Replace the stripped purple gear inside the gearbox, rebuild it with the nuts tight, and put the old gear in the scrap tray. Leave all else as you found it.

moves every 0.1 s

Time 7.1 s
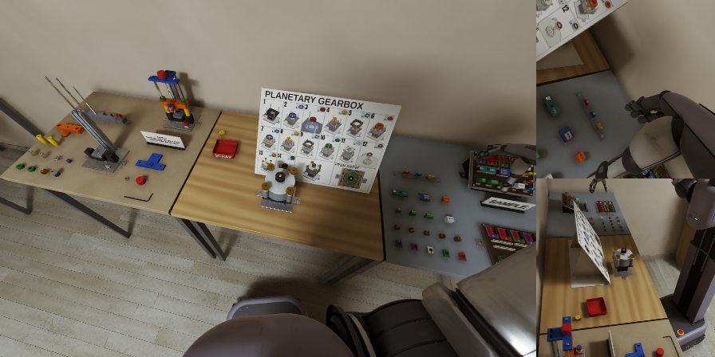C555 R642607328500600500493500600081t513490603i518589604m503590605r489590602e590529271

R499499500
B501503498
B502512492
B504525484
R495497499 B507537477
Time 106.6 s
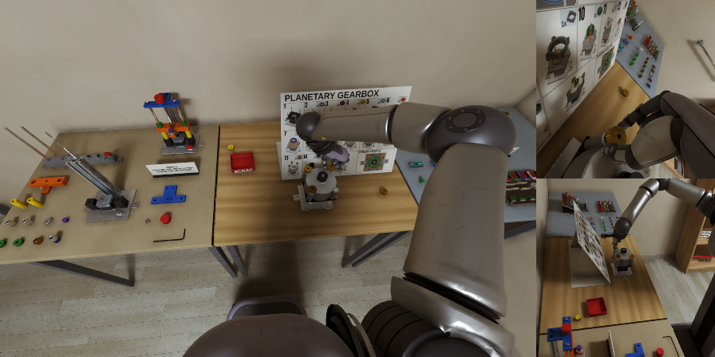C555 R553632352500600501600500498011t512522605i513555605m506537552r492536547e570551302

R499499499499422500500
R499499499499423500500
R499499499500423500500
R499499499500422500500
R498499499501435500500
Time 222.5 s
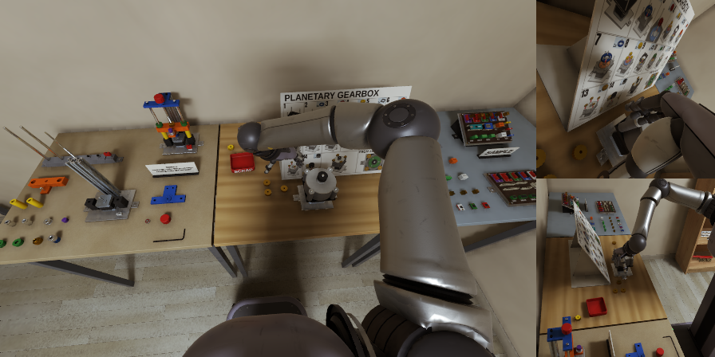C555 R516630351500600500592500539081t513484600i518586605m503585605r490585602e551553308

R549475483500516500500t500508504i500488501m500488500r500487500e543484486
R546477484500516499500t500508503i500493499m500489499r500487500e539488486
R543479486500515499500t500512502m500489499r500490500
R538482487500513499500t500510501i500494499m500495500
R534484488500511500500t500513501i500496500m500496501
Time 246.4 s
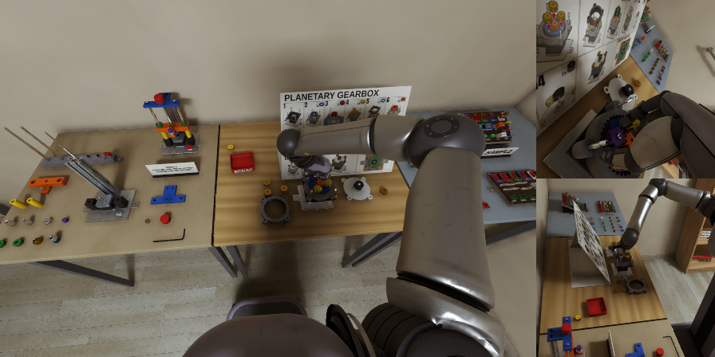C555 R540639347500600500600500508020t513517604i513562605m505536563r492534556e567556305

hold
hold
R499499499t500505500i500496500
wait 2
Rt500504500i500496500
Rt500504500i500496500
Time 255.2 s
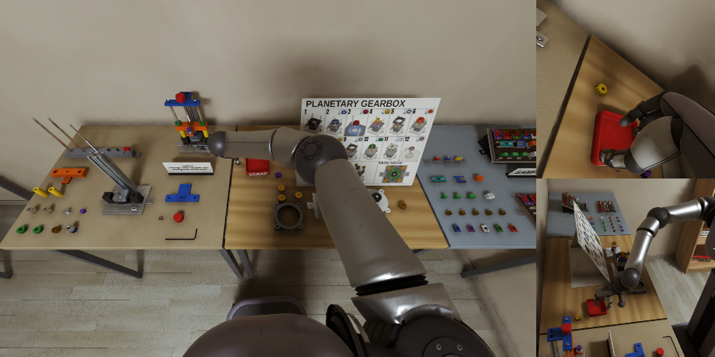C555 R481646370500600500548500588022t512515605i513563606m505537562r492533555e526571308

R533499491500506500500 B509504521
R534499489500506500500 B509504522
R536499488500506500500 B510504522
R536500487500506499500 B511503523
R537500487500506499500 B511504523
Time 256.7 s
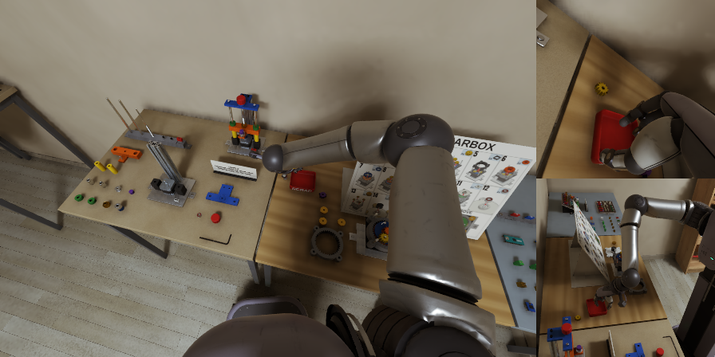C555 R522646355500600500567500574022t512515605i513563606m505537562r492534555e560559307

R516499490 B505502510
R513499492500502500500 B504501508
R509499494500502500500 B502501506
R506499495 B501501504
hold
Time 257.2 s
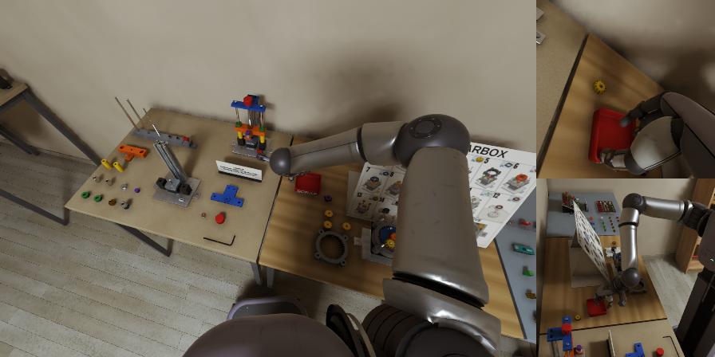C555 R527646352500600500570500572022t512515605i513563606m505537562r492533555e564558306

hold
hold
R500500501
R502501512
R506504525
R509506539
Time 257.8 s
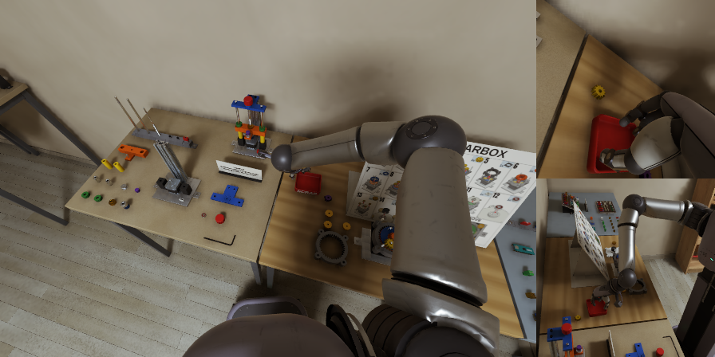C555 R528647357500600500570500572022t512515605i513563606m505537562r492534555e563559306

R512508547500499500500
R512508547
R510506542
R508504534
R506503525
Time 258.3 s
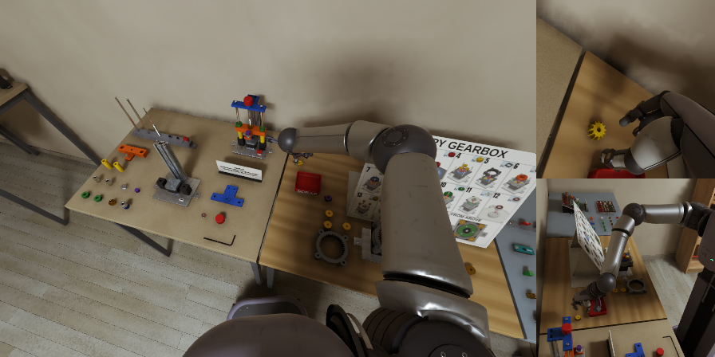C555 R532650374500600500569500572022t512515605i513563606m505537562r492534555e558565308

R503502515
hold
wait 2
R500499499
hold
R500503499
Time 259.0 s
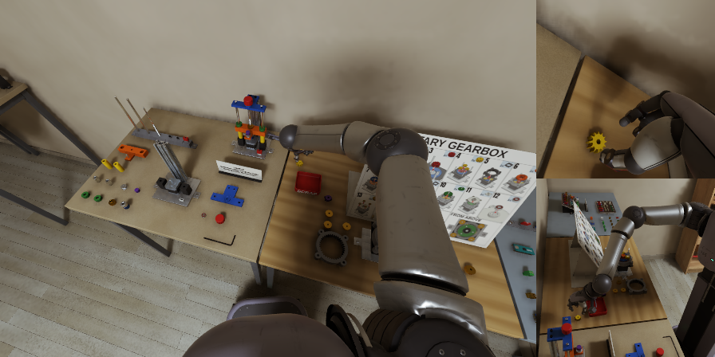C555 R533651378500600500569500572022t512515605i513563606m505537562r492534555e556567309

R500511499
R499518499
R499521499
R499520499
R499516499
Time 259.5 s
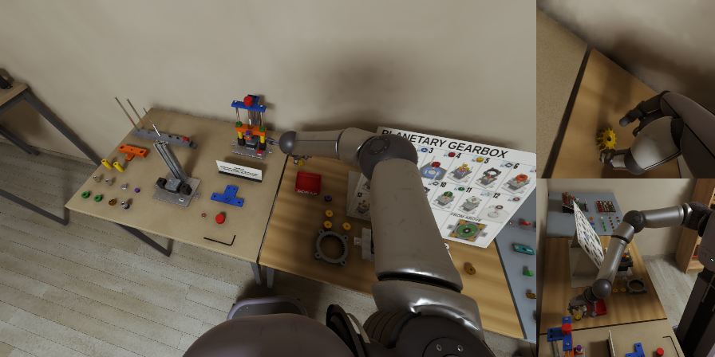C555 R533658378500600500569500572022t512515605i513563606m505537562r492534555e554572309

R500511499
hold
hold
R499500499
hold
hold
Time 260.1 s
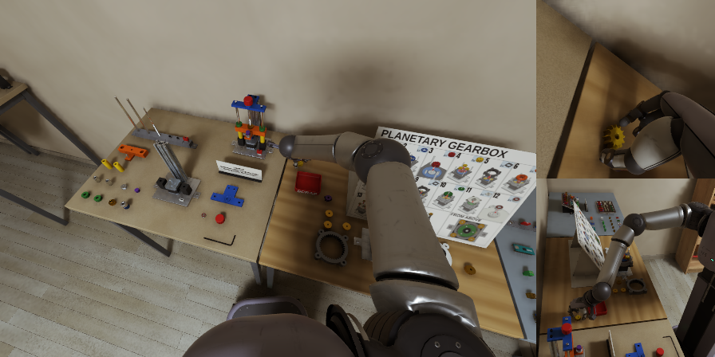C555 R533661378500600500569500572022t512515605i513563606m505537562r492534555e553574309

hold
hold
R498498499
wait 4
Rt501506500i500494500
hold
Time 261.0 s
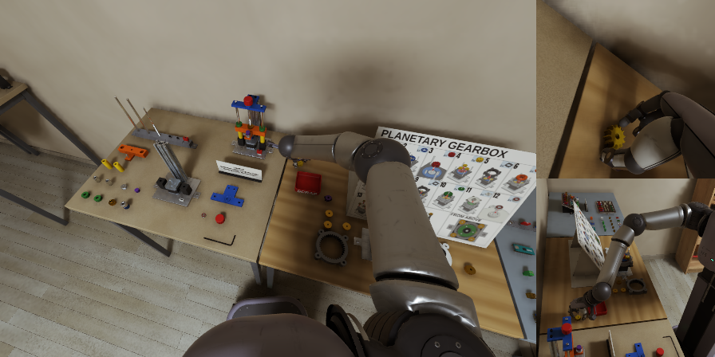C555 R533661378500600500569500572019t512517605i513561606m505537562r492534555e553574309

Ri500494500
Rt500505500i500494500
Rt500505500i500494500
Rt500502499i500497499
Rt501506498i501494498m500500498r500501499
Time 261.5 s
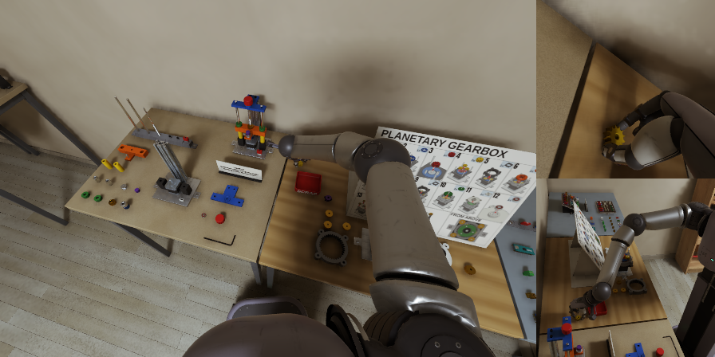C555 R533660378500600500569500572013t513521605i513556606m505537562r492534555e553574309

Rt500506498m500500497r500500498
R499493499t501508498i501492498
R499481498t500508499m500500497r500500498
R496471489
R492466474m500500497r500500498
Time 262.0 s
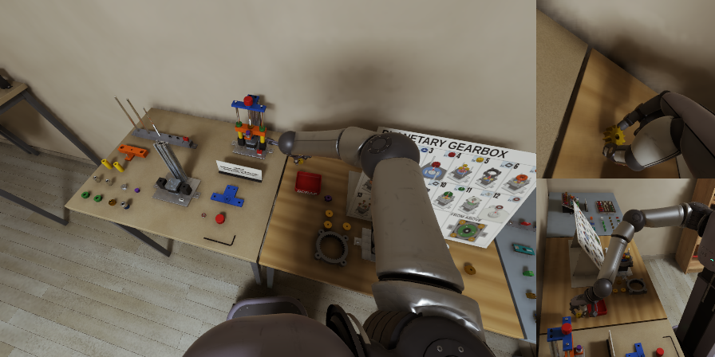C555 R532655376500600500569500572012t513521605i513555605m505537558r492534552e555570309

R488470460e522471494
R486477453m500500498r500500498e520475493
R486485453t501508498
R487489458m500500499r500501498
R490492465
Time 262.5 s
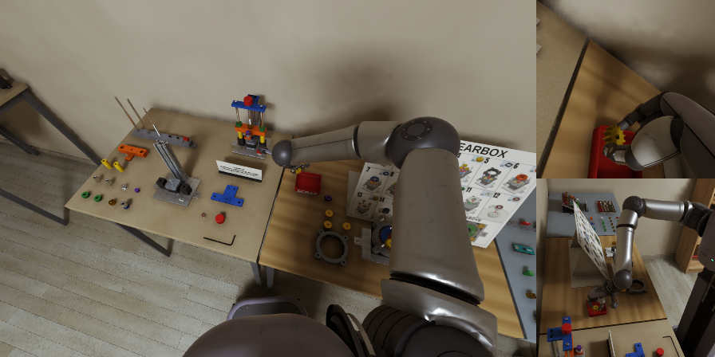C555 R527647359500600501569500572012t513522605i513555605m506537556r492534550e562560307

R492494473
R494497481
R496498489
hold
hold
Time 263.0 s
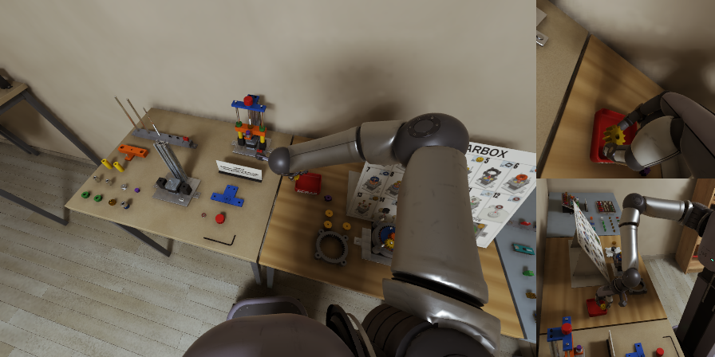C555 R526646353500600500569500572012t513522605i513555605m506537555r492535549e563557306

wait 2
R498499500 B500500499
R495499502500499500500 B499499497
R492499503 B497499494
R489499505500498500500 B496499492
R485499505500497500500 B495499489
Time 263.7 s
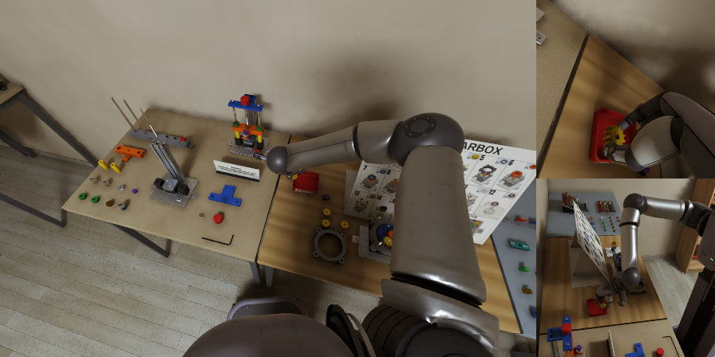C555 R524646354500600500568500573012t513522605i513555605m506537555r492535549e561558307

R481499508500497500500 B494498487
R478499509500496500500 B493497486
R476499511500496500500 B493497484
R474499511500495500500 B492497482
R471499512501495500500 B491497480
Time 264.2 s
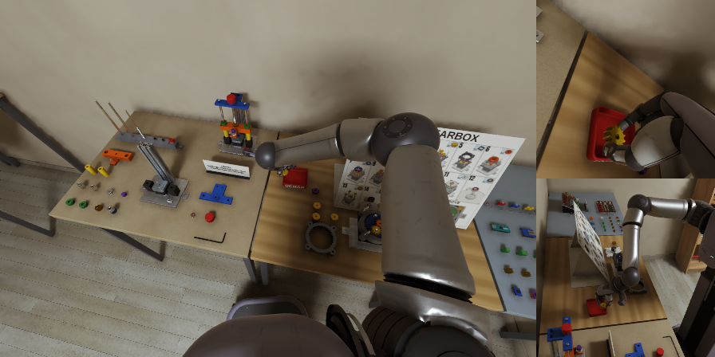C555 R515646358500600499564500577012t513522605i513555605m506537555r492535549e554559309

R468499512501495500500 B490497479
R466499512501495500500 B490497478
R465499512500494500500 B490497478
R464499513500494500500 B490496477
R463499512500494500500 B489496477
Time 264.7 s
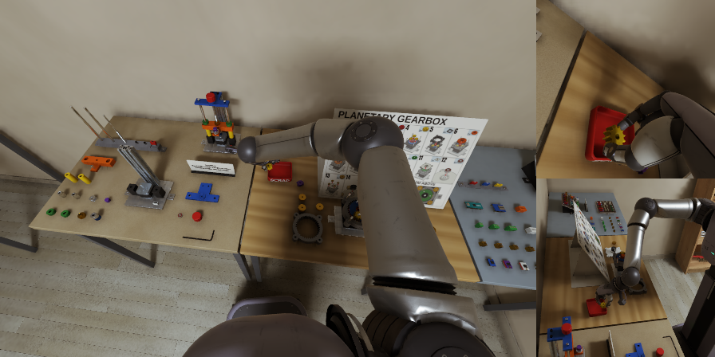C555 R502646364500600500558500581012t513522605i513555605m506537555r492535549e543563310

R463499511500494500500 B489497477
R463499510501494500500 B490497477
R463499510501494500500 B490496477
R465499510501494500500 B490496478
R467499508500494500500 B491497480
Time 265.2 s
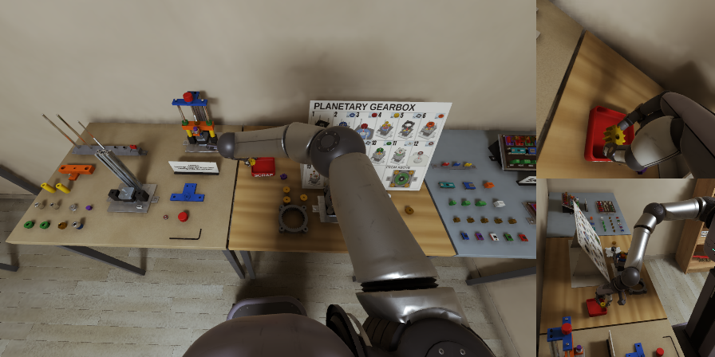C555 R486646368501600500551500586012t513522605i513555605m506537555r492535549e531567309

R468499507500495500500 B491497481
R469500506500495500500 B492497482
R472499505500496501500 B493498483
R475499504501496501500 B493498485
R478499504501497500500 B494498488
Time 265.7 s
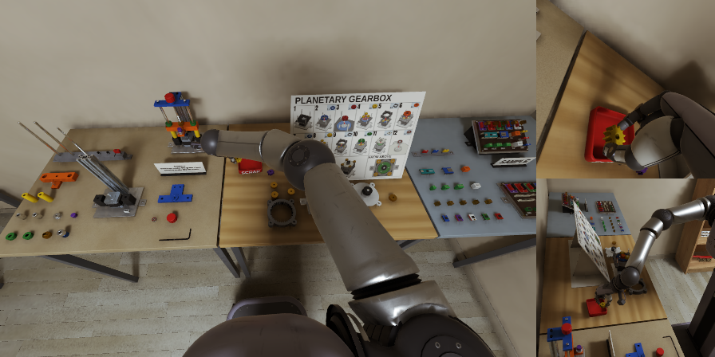C555 R475646371500600500545500589012t513522605i513555605m506537555r492535549e520573306

R481499502501497500500 B495498490
R485499502 B497499492
R489500501500498500500 B498499494
R493500501 B498499497
hold
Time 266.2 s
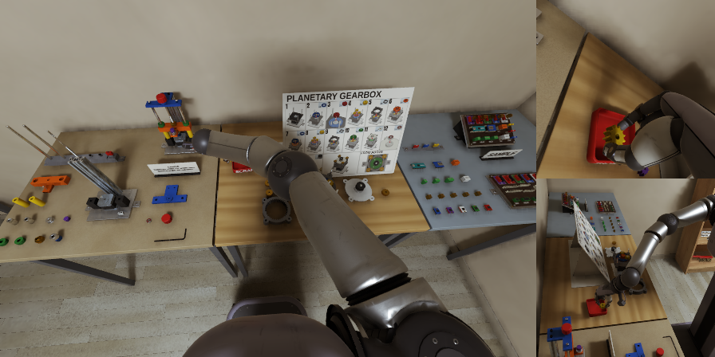C555 R468646372500600500542500591012t513522605i513555605m506537555r492535549e513576304

hold
hold
hold
R509491496500503500500
R520483492500505500500
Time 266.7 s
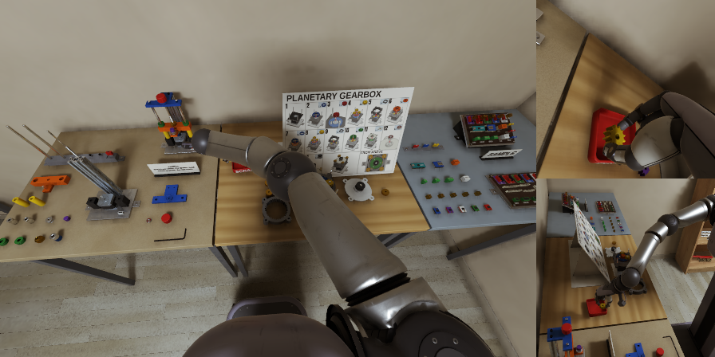C555 R469645372500600500542500591012t513522605i513555605m506537555r492535549e514576304

R539478486500509500500
R556479479500511501500
R568481475500514501500
R574483472500515501500
R576484471499515500500
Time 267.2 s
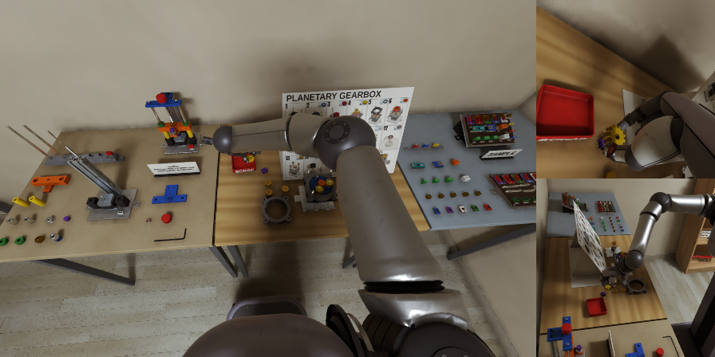C555 R490638365499600501556500583012t513522605i513555605m506537555r492535549e536560310

R577484471499515500500
R576484471499515500500
R575485472499515500500
R570486473499514500500
R563487476499513500500e552488478
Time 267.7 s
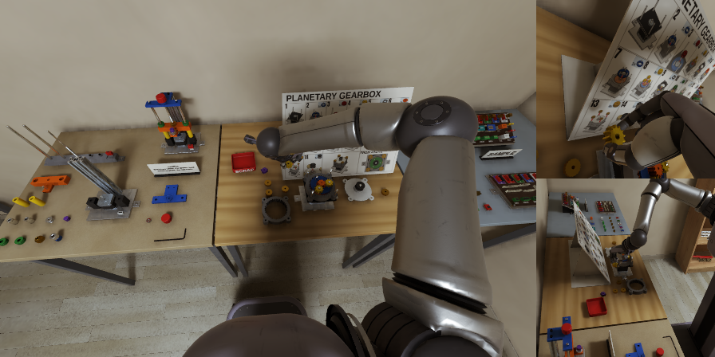C555 R519632355499600501571501571012t513522605i513555605m506537555r492535549e562549305

R554489479500511500500e546493478
R545490483500509499500
R534493486500507499500
R525494490499505500500
R515496494
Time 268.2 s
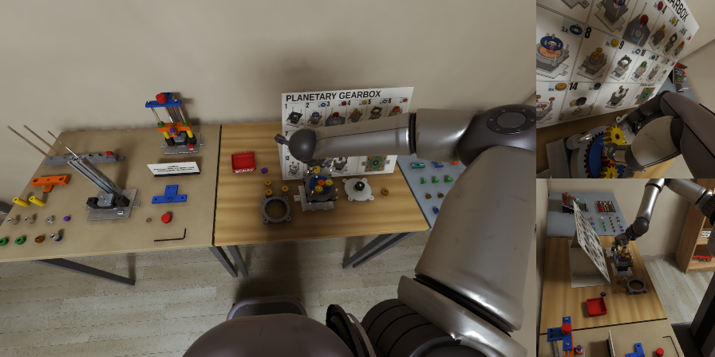C555 R540628347499600501580501560012t513522605i513555605m506537555r492535549e577547297

R507498497
R502499498500501499500
hold
hold
hold
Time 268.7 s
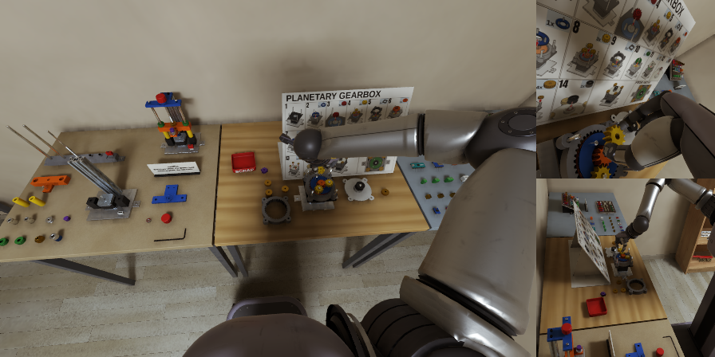C555 R542627346499600500581501558012t513522605i513555605m506537555r492535549e578546296

R498507499
R497514499500501499500
R497518499500502499500
R497517499
R498514499500501499500
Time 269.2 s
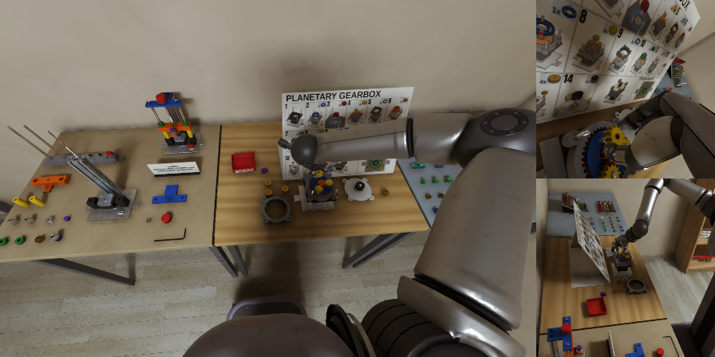C555 R542632346500600500582500557012t513522605i513555605m506537555r492535549e576549298

R499511499
R499508499
R499507499
R499505499
hold
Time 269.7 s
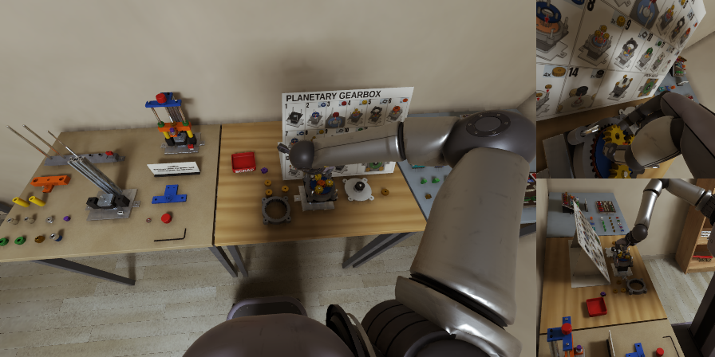C555 R541637346500600500582500557012t513522605i513555605m506537555r492535549e575550299

hold
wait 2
R499501500
R499504500
R499505499500501500500
R499505499
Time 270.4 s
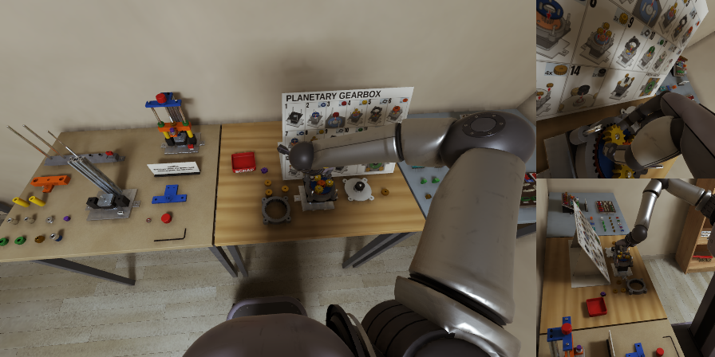C555 R541638346500600500582500557012t513522605i513555605m506537555r492535549e575551300

hold
R499502499
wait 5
R500500499
hold
hold
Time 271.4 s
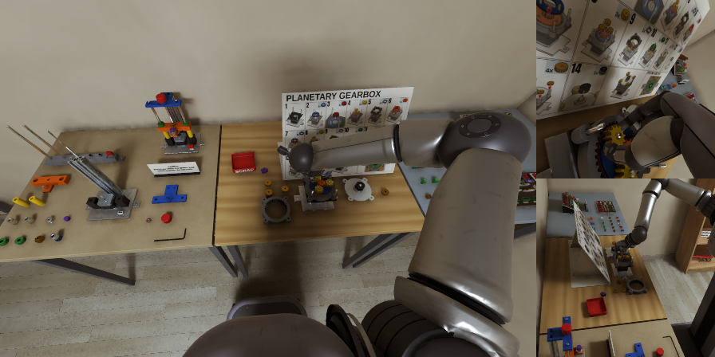C555 R542639346500600500583500556012t513522604i513555605m506537555r492535549e574552300

Rt501504499i500496499
Rt499500500i500500501
Rt500499500i500502500
Rt500497500i500503500
Rt500496500i500504499
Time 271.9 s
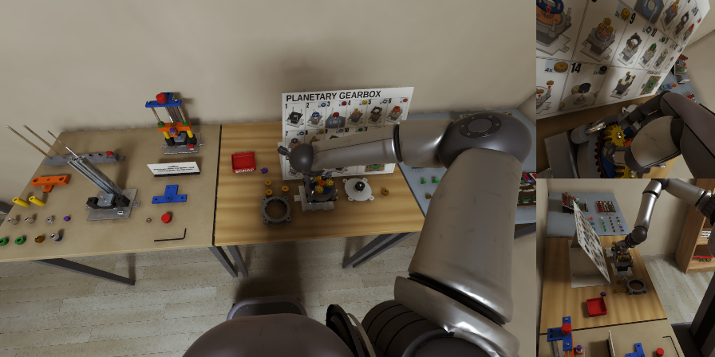C555 R542639346500600500583500556015t513520605i513558606m506537555r492535549e575552300

Rt500495500i500506500m500500502r500500502
Rt500497500i500504500m500500504r500499504
Rm500500505r500499505
Rm500500505
Rr500500503
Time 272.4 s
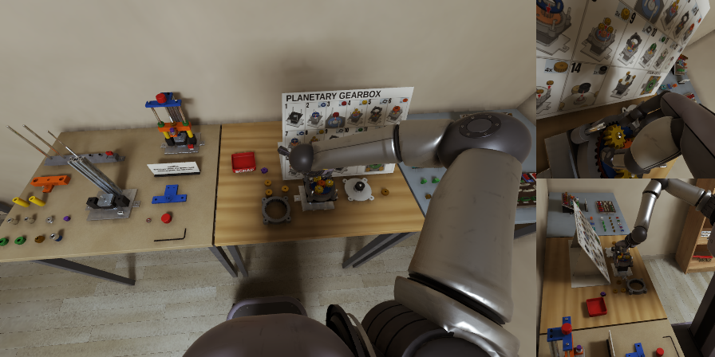C555 R542639346500600500583500556021t513516605i513562606m506537560r492534554e574552300

hold
hold
R499493499
R499485499m500500501
R499475499
R499469499
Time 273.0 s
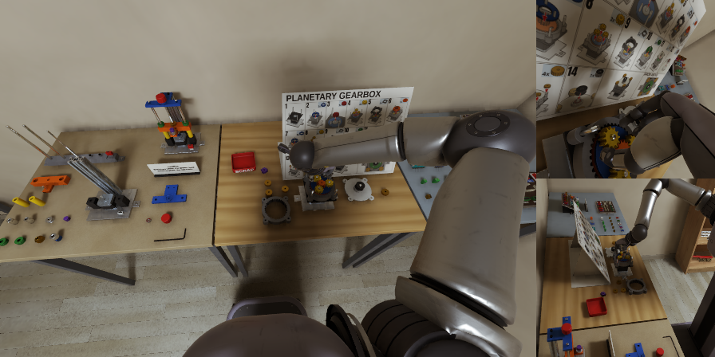C555 R542637346500600500583500556021t513516605i513562606m506537562r492534555e575550299

R499467499
R499470499
R498477500
R499486500
hold
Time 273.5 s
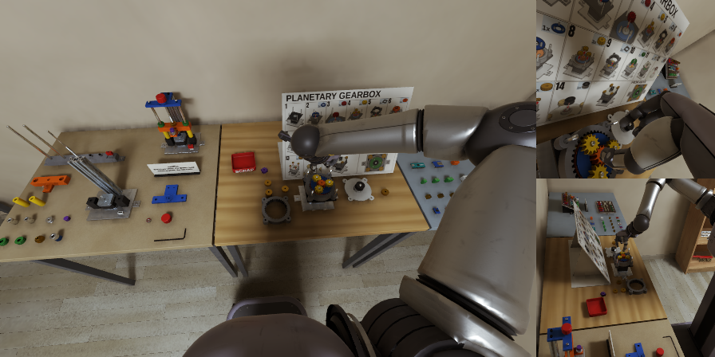C555 R542625346500600500583500556021t513516605i513562606m506537563r492534555e577544296

hold
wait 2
Rt500499501i500503500
Rt500488501i500515499m499503510r500500505
Rt499471497i502532494m498523530r499506523
Rt500460488i504537489m498555533r497540541
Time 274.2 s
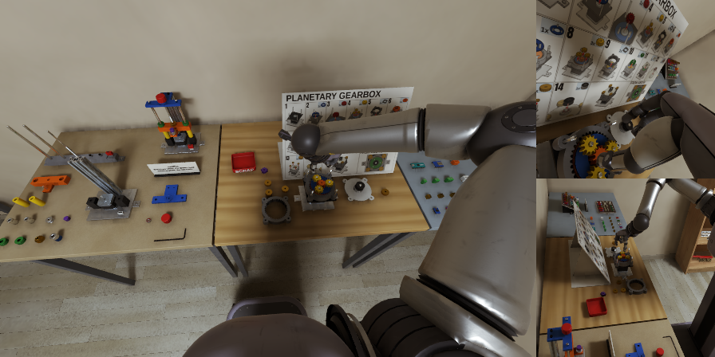C555 R542624346500600500583500556040t512506606i513576605m505540574r492534562e577544296

Rt499464484i505532486m499568518r496569530
Ri504520488m500552502r496566513
Rt500490492m500526494r502542495
Rt501496496m500511495r502517493
Rr502510495
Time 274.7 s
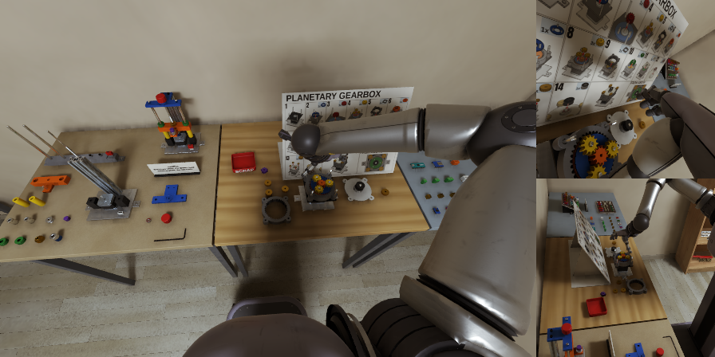C555 R542624346500600500583500556081t512469590i518609590m503607593r489605592e577544296

R492500496500502500500t500504503i500496504m500497503r501498503
R481502490500506500500m500496504r500496504
R465504482500511500500t500504504e475504516
R450506474500516500500t500503503i500495504m500496504r500496503
R440508468500520500500i500494504m500495504
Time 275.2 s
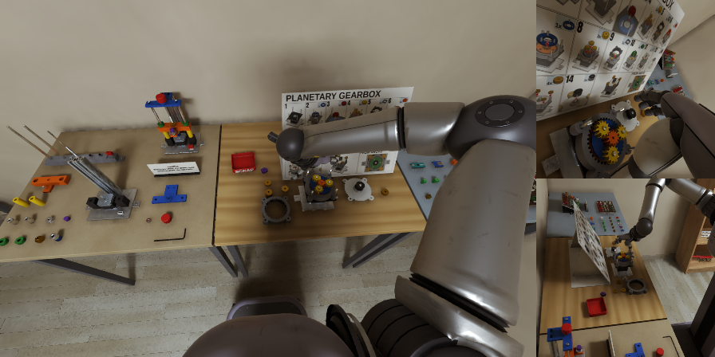C555 R532625341500600500588500547081t513473593i518605594m503605596r489603594e570545300

R435511465500522500500t500502501m500496503
R441519468500522500500t500503502
R452531474500520500500t500503502
R468539482500517500500t500501501i500499501m500498501
R482541490500515500500i500500501m500499500
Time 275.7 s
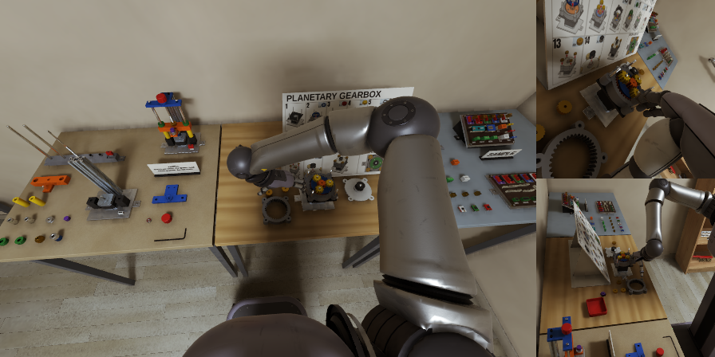C555 R511635330501600500598499519081t513477596i518600597m503601599r489602596e549553308

R493537495500512500500t500501500i500499500
R498530498500509501500t500501501i500500499m500501500
R499521499500506501500m500501500
Ri500501500
hold
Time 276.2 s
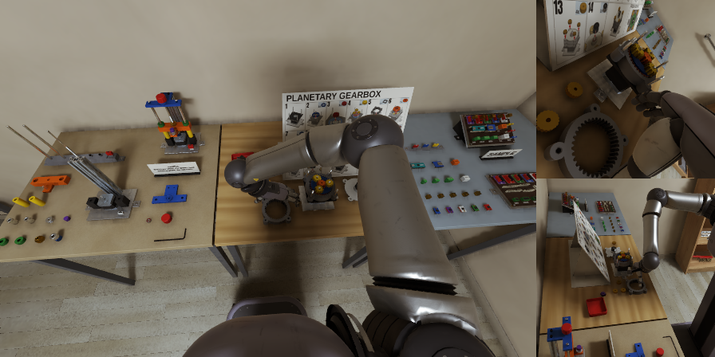C555 R509647329500600500600500506081t512478597i518600597m503601599r489602596e544561310

R500501499
hold
hold
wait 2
R499509499
R499519499
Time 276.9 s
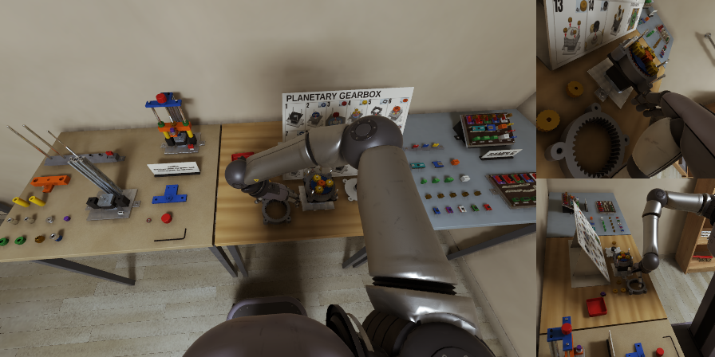C555 R509648329500600500600500506081t512478597i518600598m503601599r489602596e544562310

R499527499500499499500
R500527499
R500523499
R500518499
hold
